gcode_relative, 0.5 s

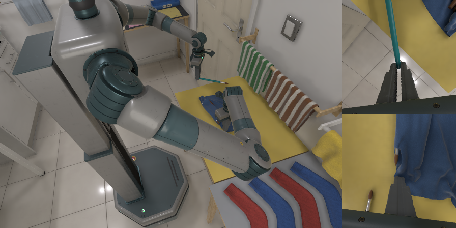R 510 -88 774, 0 0 -100, 100 9 0, 0. L 517 315 819, 0 0 -100, -63 -78 0, 9. Base. Camera 132 -585 1641, 12 63 -77, 95 -30 -9

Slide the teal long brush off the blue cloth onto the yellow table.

T2 G91 G1 X12.4 Y-27.9 Z-10.5 A0.0 B0.0 C16.8 S5.9
